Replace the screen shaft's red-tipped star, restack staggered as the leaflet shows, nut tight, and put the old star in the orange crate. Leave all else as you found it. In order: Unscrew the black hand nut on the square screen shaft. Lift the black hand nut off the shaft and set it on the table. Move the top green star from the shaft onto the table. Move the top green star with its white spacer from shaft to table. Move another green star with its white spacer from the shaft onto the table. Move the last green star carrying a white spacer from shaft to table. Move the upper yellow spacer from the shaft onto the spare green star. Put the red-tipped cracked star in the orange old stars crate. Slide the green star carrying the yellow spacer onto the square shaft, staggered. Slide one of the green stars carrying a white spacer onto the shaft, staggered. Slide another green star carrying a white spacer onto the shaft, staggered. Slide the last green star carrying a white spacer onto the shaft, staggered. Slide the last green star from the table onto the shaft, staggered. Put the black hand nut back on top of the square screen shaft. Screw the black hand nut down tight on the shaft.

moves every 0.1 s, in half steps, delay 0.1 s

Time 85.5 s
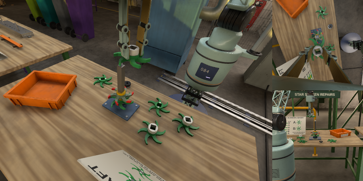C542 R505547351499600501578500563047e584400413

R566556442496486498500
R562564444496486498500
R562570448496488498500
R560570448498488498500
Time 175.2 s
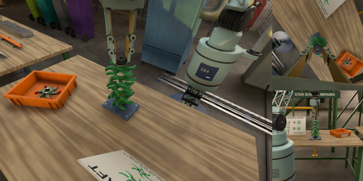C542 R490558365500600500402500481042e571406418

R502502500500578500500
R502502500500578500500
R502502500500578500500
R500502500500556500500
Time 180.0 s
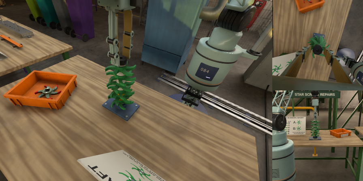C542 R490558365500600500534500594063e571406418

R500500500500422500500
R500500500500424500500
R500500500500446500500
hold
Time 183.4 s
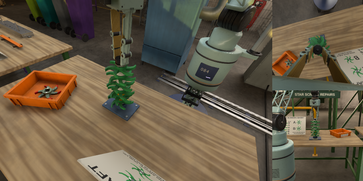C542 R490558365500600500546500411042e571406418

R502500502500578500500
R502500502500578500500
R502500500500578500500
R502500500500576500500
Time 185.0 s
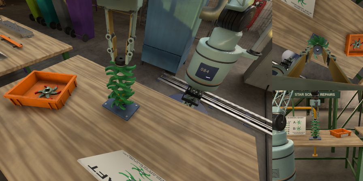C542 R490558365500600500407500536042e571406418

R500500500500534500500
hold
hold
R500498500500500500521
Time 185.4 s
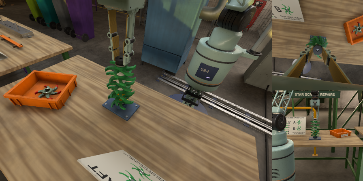C542 R490558365500600500417500556042e571406418

hold
hold
hold
hold
hold
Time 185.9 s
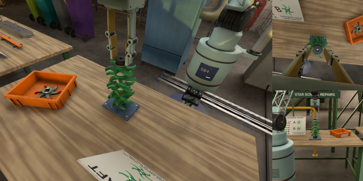C542 R490558365500600500417500556063e571406418

R500502500500498500500
R500502500500472500500
R500500500500442500500
R502498500500426500500
R500500500500422500500
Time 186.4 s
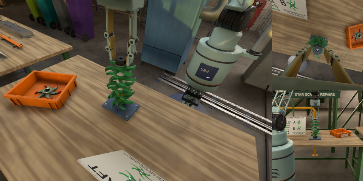C542 R490558365500600500404500529063e571406418

R500500500500422500500
R500500500500422500500
R500500500500422500500
R500500500500424500500
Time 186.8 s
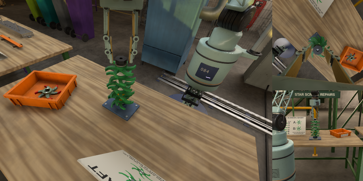C542 R490558365500600500405500469063e571406418

R500500500500424500500
R500500500500422500500
R500502500500422500500
R500502500500424498500
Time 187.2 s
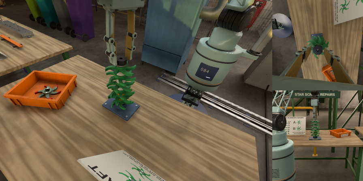C542 R490558365500600500439500420063e571406418

R500498500500424500500
R500500500500422500500
R500500500500422500500
R498500500500424500500
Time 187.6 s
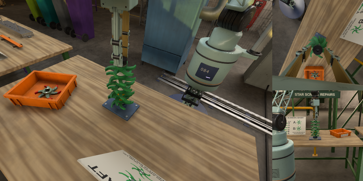C542 R490558365500600500495500400063e571406418

R500500500500424500500
R500500500500424500500
R500500500500422500500
R500500500500422500500
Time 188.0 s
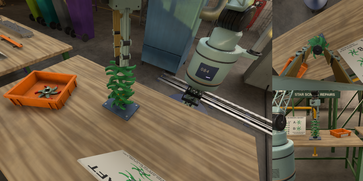C542 R490558365500600500553500415063e571406418

R500500500500424500500
R500500500500424500500
R500500500500422500500
R500500500500422500500
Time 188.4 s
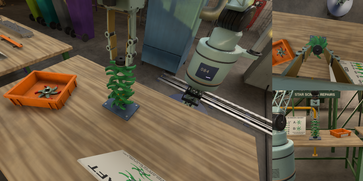C542 R490558365500600500592500460063e571406418

R500500500500422500500
R500500500500424500500
R500500500500424500500
R500500500500422500500
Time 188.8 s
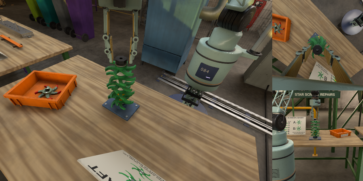C542 R490558365500600500598500519063e571406418

R500500500500422500500
R500500500500424500500
R500500500500424500500
R500500500500422500500
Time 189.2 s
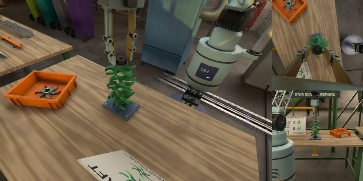C542 R490558365500600500570500571063e571406418

R500500500500422500500
R500500500500424500500
R500498500498424500500
R500500500498424500500
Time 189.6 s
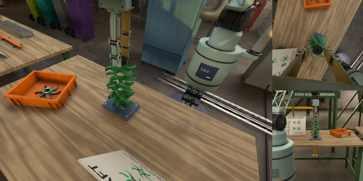C542 R490558365500600500517500599063e571406418

R500502500500438500500
R500500500500470500500
R500500500500492500500
R500500502
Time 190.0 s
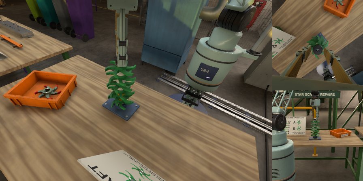C542 R490558365500600500480500598063e571406418

hold
R500500500500502500463
hold
hold
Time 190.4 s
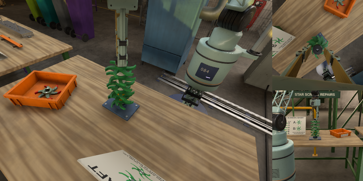C542 R490558365500600500481500598060e571406418

hold
hold
hold
R500500500500516500500
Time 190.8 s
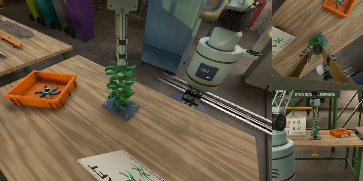C542 R490558365500600500481500598042e571406418

R500500500500546500500
R500500500500570500500
R500500500500578500500
R500500500500578500500
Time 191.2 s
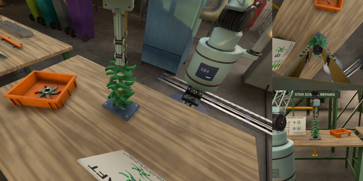C542 R490558365500600500520500598042e571406418

R500500502500578500500
R500500502500576500500
R500500502500576500500
R500500502500578500500
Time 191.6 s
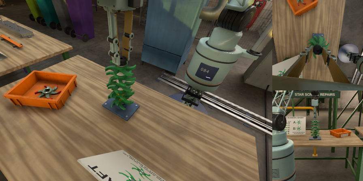C542 R490558365500600500572500570042e571406418

R500500502500578500500
R500500502500578500500
R500500502500578500500
R502500502500578500500
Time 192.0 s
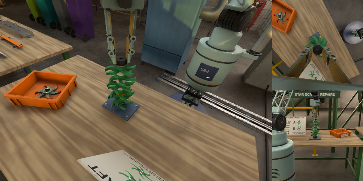C542 R490558365500600500599500516042e571406418

R502500502500576500500
R502500502500576500500
R502500502500578500500
R502500502500578500500
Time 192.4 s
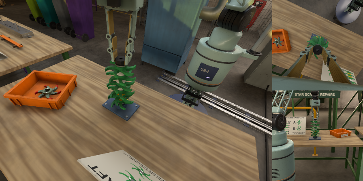C542 R490558365500600500590500457042e571406418

R502500502500578500500
R502500502500578500500
R502500502500576500500
R502500502500576500500
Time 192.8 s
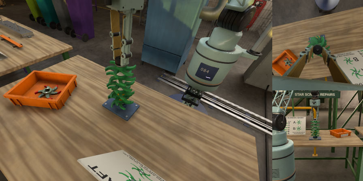C542 R490559365500600500550500413042e571406418

R502500502500578500500
R502500502500578500500
R502500502500578500500
R502500500500578500500
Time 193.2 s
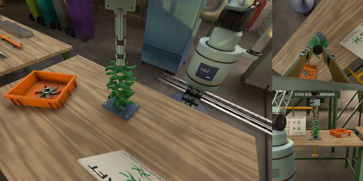C542 R490559365500600500492500400042e571406418

R502500500500578500500
R502500500500576500500
R502500500500576500500
R502500500500578500500
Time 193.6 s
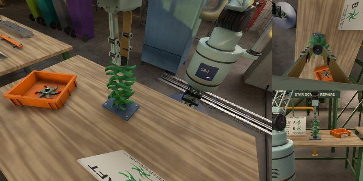C542 R490559365500600500437500422042e571406418

R502500500500578500500
R502500500500578500500
R502498500500578500500
R502498500500578500500
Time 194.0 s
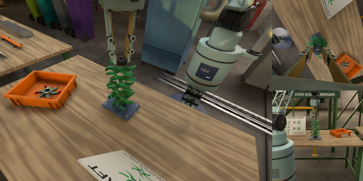C542 R490559365500600500404500472042e571406418

R502498500500576500500
R502498500500576500500
R502498500500578500500
R502498500500572500500
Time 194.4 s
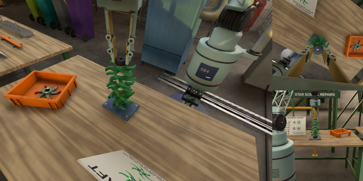C542 R490559365500600500405500532042e570406418

R500498500500542500500
R500498500500514500500
hold
hold
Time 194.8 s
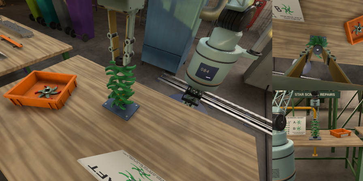C542 R490559365500600500417500556042e570406418

hold
hold
hold
hold
R500496500
hold
hold
R500496500500500500521
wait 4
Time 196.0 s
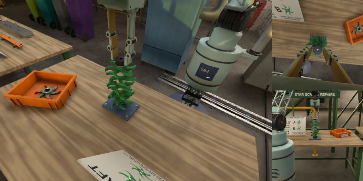C542 R490558365500600500417500556063e571406418

hold
R500502500500482500500
R500502500500450500500
R500500500500428500500
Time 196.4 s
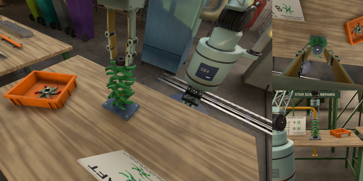C542 R490558365500600500411500546063e571406418

R500498500500422500500
R500500500500422500500
R500500500500422500500
R500500500500424500500
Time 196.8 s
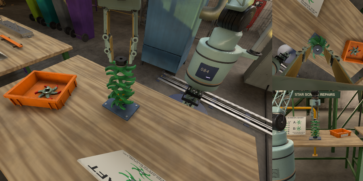C542 R490558365500600500401500488063e571406418

R500500500500424500500
R500500500500422500500
R500500500500422500500
R500500500500424500500
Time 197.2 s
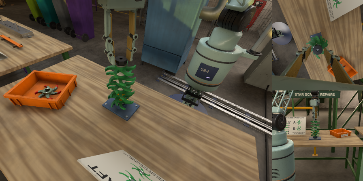C542 R490558365500600500425500434063e571406418

R500500500500424500500
R500500500500422500500
R500500500500424500500
R500502500500424500500
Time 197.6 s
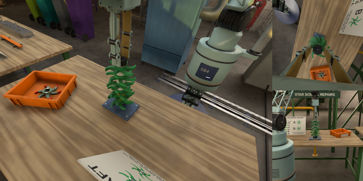C542 R490558365500600500476500403063e571406418

R500500500500422500500
R500500500500422500500
R500500500500424500500
R500500500500424500500
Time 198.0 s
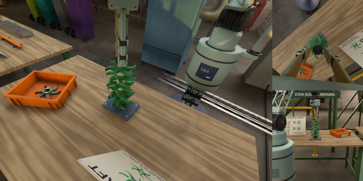C542 R490558365500600500535500406063e571406418

R500500500500422500500
R500500500500424500500
R500500500502424500500
R500500500502422500500
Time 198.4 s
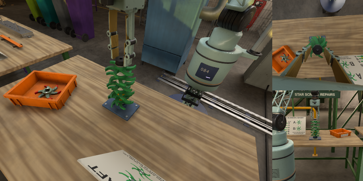C542 R490558365500600500582500443063e571406418

R500500500500422500500
R500500502500424500500
R500500500500424500500
R500500500500422500500
